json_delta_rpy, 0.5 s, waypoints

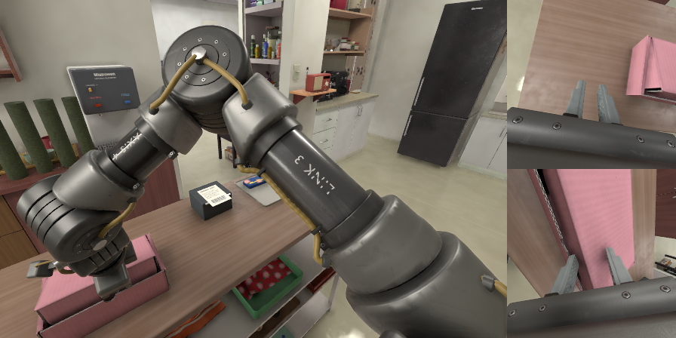R 560 -21 967, 50 -2 -87, 87 -3 50, 44. L 525 243 1004, 56 -2 -83, -3 -100 1, 20. Base. Head -38 28. Camera 121 -55 1394, 70 -54 -47, -62 -79 0

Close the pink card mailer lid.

{"right": {"position": {"x": -15.6, "y": -0.1, "z": -9.9}, "rotation": {"roll": 0.7, "pitch": 22.0, "yaw": 0.1}, "grip": 0.66}, "left": {"position": {"x": 0.6, "y": -0.7, "z": -0.2}, "rotation": {"roll": 0.2, "pitch": 0.0, "yaw": 0.1}}}
